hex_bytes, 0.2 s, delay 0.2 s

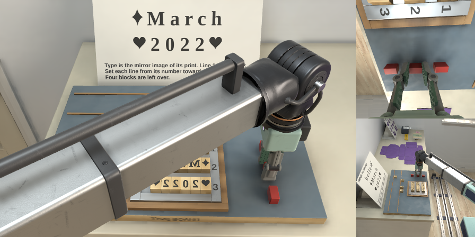R 167 533 390, 0 100 0, 2 0 100, 27. Camera 584, -1 72 70, 100 1 0

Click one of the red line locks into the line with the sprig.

9BA859717800800800CFB
